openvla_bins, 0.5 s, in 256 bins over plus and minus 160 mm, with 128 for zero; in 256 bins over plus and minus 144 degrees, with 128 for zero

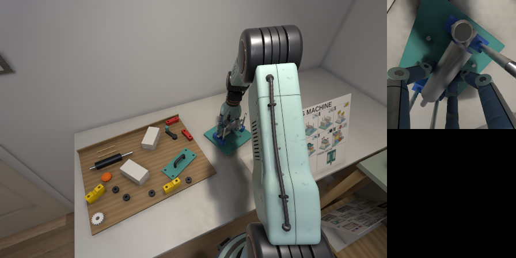R 161 -9 903, -1 68 73, -66 -56 50, 20, tips 0 -35 146, 2 7 143, -9 8 142. Base. Head -39 48. Camera 722, 0 -67 -74

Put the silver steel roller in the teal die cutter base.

128 134 135 128 128 128 44 128 106 135 144 142 140 113 139 138 128 128 128 128 128
